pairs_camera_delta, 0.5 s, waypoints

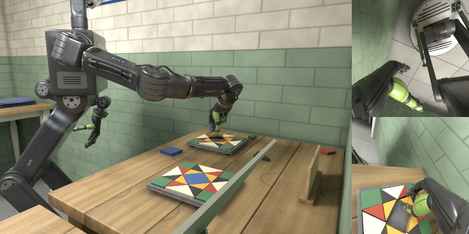R 161 62 1018, 0 98 21, -17 -21 96, 17, tips 15 30 124, 24 61 125, 6 63 125, -10 42 56, -22 42 51. L -495 110 1304, -84 51 -20, -35 -77 -53, 96, tips 15 12 123, 21 -106 124, 4 -106 125, -13 -107 122, -28 -104 102. Base. Camera 1135, 0 -98 -21

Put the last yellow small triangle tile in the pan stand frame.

R: position x=-1 y=+3 z=+4 grip=-15 thumb thumb_x=+1 thumb_y=+11 thumb_z=-3 index index_x=-1 index_y=-5 index_z=-2 middle middle_x=+0 middle_y=-5 middle_z=-2 ring ring_x=+0 ring_y=+0 ring_z=+0 little little_x=+0 little_y=+0 little_z=+0 | L: position x=+0 y=+0 z=+0 rotation rx=-0.1 ry=+0.0 rz=+0.0
